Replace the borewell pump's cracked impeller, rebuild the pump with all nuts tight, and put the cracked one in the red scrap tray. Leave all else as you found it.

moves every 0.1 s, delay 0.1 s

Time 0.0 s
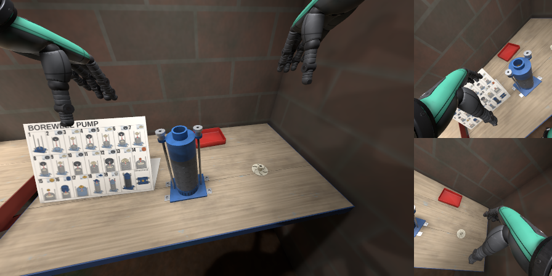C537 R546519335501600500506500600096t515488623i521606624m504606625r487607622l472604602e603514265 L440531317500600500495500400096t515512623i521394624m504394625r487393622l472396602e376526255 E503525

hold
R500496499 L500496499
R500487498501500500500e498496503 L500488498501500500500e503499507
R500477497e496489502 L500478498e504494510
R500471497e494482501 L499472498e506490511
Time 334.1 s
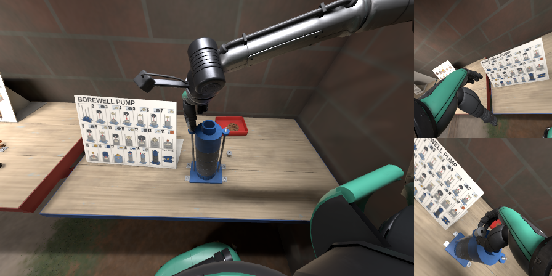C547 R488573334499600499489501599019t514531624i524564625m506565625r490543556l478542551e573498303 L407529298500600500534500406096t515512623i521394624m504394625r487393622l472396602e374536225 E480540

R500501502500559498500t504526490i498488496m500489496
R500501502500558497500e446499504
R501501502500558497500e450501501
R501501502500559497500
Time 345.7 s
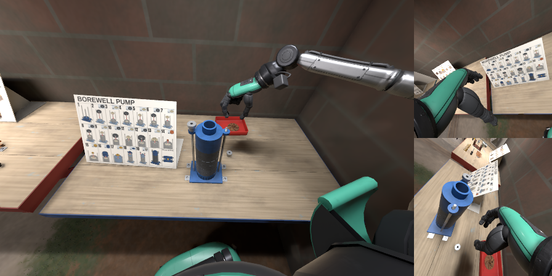C547 R528583355500600500404500528039t515520624i524574625m507574626r490541565l479539559e608531290 L407529298500600500534500406096t515512623i521394624m504394625r487393622l472396602e374536225 E480540

R508567504
R505565503
R502559502
R501546500
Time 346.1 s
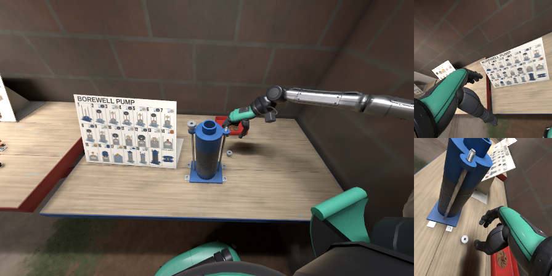C547 R532611357501600499404501527039t515520624i524574625m507574626r490541565l479539559e607536293 L407529298500600500534500406096t515512623i521394624m504394625r487393622l472396602e374536225 E480540

R500528500
R500513500
R499506500
R500503500
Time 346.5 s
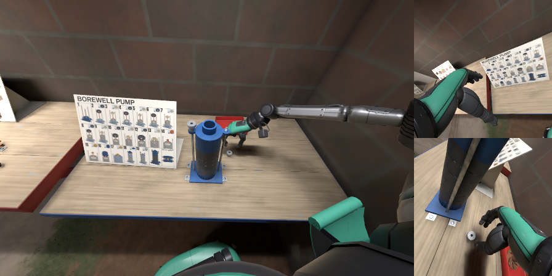C547 R533625358501600500404501527039t515520624i524574625m507574626r490541565l479539559e604539296 L407529298500600500534500406096t515512623i521394624m504394625r487393622l472396602e374536225 E480540

R500501500
hold
hold
R500510499
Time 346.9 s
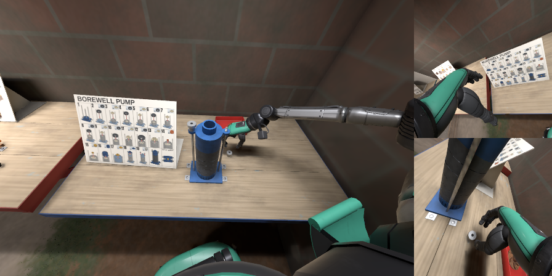C547 R533626358501600500404501527039t515520624i524574625m507574626r490541565l479539559e604539296 L407529298500600500534500406096t515512623i521394624m504394625r487393622l472396602e374536225 E480540

R499521498e494503506
R499530498e490507510
R500530500e491510508
R501523500500501501500e494509505
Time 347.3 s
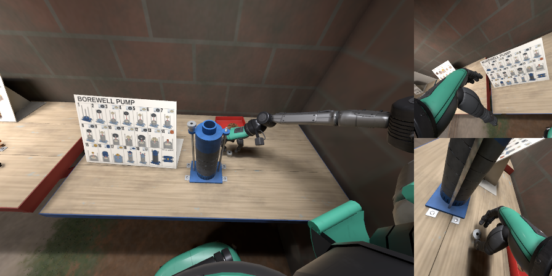C547 R533635357501600500404501527039t515520624i524574625m507574626r490541565l479539559e601541298 L407529298500600500534500406096t515512623i521394624m504394625r487393622l472396602e374536225 E480540

R500511500e497504502
Re499502501
hold
hold
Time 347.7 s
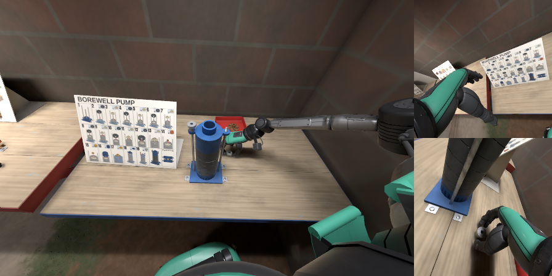C547 R532640357500600500404500528039t515520624i524574625m507574626r490541565l479539559e599543300 L407529298500600500534500406096t515512623i521394624m504394625r487393622l472396602e374536225 E480540

hold
R500500500500499500500t500503500i500497500m499497500
Rt500508500i500491500m499491500
R500500499500500500500t500512500i500488500m500488500
R500499500500502500500t500505500i500498500m500495500
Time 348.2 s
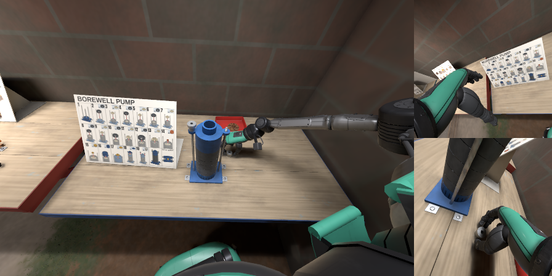C547 R532640357500600500404500527032t515523624i524570626m506571626r490541565l479539559e600544300 L407529298500600500534500406096t515512623i521394624m504394625r487393622l472396602e374536225 E480540

R500499500500500500500t500506498i500497499m500497498l500501499
Rt501516495i499493497m500493496r500500497l500501498
Rt502525491i498487496m499488494l501500497
R500499500500501500500t502524491m499487495r500500497l501500497
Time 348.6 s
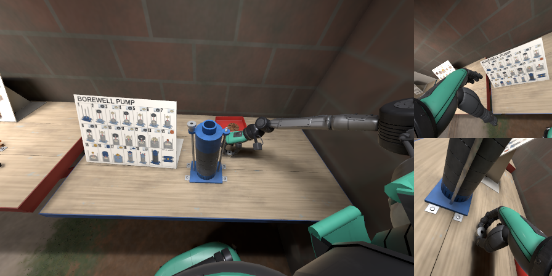C547 R532640357500600500404500527021t515529624i524564625m506566625r490541565l479539558e600544300 L407529298500600500534500406096t515512623i521394624m504394625r487393622l472396602e374536225 E480540

Rt502522493m500488496r500500497
R500498500t501516495i499491497m500491497l500500498
R501488500r500500497l500500498
R501475500500496500500i499492498l500500498
